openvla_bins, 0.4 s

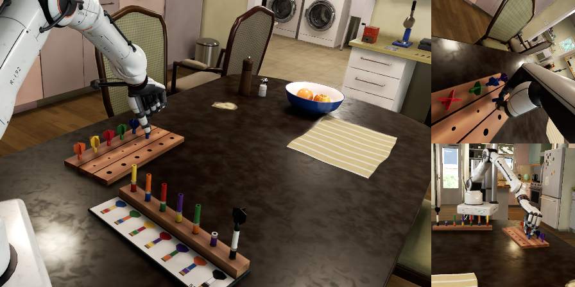R -225 -56 1394, 15 88 45, -2 -45 89, 0, tips 21 50 176, 23 79 178, 9 61 102, -14 57 90, -30 56 81. Camera 659, 11 -89 -45

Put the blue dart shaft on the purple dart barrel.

128 124 126 128 128 128 0 128 128 128 128 127 129 128 128 124 128 129 123 128 130 124
